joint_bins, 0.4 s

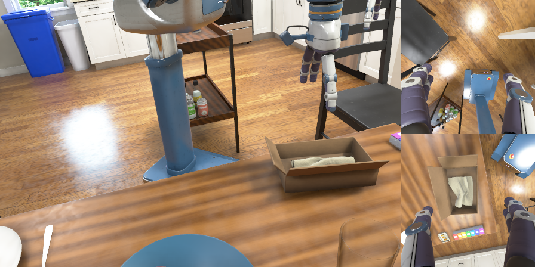R joints 130 19 69 -14 -59 -129, 633 -378 968, 0 0 -100, -52 86 0, 126, tips 0 -76 146, 12 74 147, -12 74 147. L joints 127 0 67 0 -60 90, 659 225 975, 0 0 -100, 0 -100 0, 126, tips 0 75 145, 12 -74 147, -12 -74 147. Torso joints 716. Camera 767 -1028 1257, -50 70 -51, 85 52 -11

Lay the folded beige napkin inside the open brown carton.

done
